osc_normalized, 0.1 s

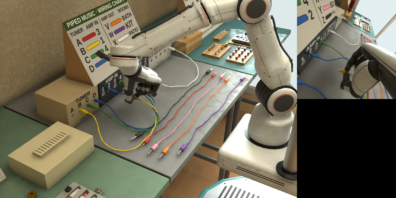R 525 192 66, 18 -2 -98, -10 -99 0, 0, tips 24 53 154, 27 78 156, 9 64 89, -15 61 80, -31 59 72. Base. Camera -146 1181 800, 45 -73 -52, -85 -53 0

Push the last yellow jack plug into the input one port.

[0.027, 0.021, -0.018, 0.001, -0.001, 0.042, 1.00, 0.000, 0.000, 0.000, 0.000, 0.000, 0.000, 0.000, 0.000, 0.000, 0.000, 0.000, 0.000, 0.000, 0.000, 0.000, 0.000, 0.000, 0.000]
